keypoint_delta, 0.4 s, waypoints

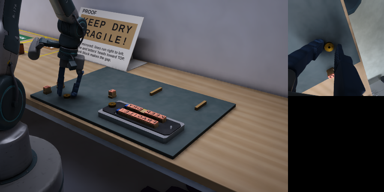R -293 488 1103, -22 98 -4, -96 -22 -15, 33. Base. Camera 523, 1 41 91, 100 -1 0

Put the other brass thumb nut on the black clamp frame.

R499513500499500499499500499 B500500500
